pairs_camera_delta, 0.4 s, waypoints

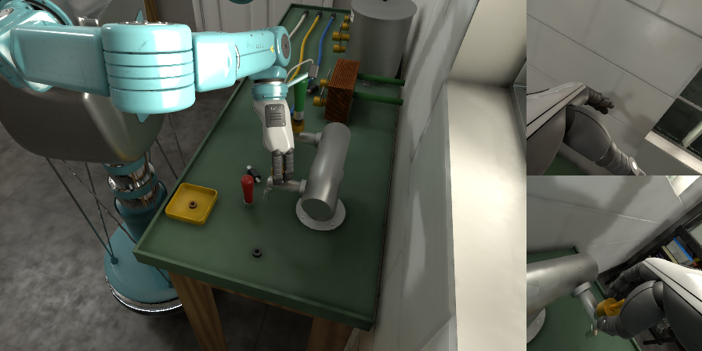R 33 -12 698, 2 67 74, 6 74 -67, 26, tips 14 25 124, 24 66 125, 6 67 126. L 64 -443 613, 33 88 -34, -94 27 -21, 96, tips 15 12 123, 21 -106 124, 4 -106 125. Base. Camera 704, -2 -68 -74

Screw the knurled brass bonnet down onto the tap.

R: position x=-1 y=+0 z=+0 rotation rx=-0.9 ry=-36.4 rz=-39.4 grip=+7 thumb thumb_x=-1 thumb_y=-3 thumb_z=+0 index index_x=+0 index_y=+4 index_z=+0 middle middle_x=+0 middle_y=+3 middle_z=+0 | L: position x=+0 y=+0 z=+0
